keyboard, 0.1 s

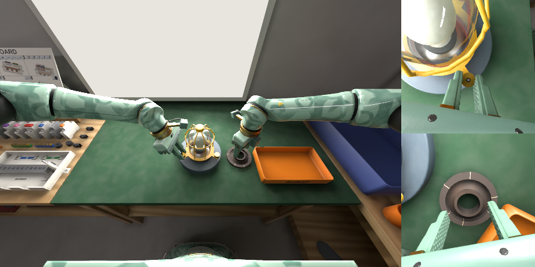R 170 465 316, 1 100 1, 76 -1 65, 60. L -75 455 290, 41 90 -12, -26 -1 -97, 19. Base. Head 0 49. Camera 526, 0 75 66, 100 0 0

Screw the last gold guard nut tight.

L> f1 s1 q5 x19
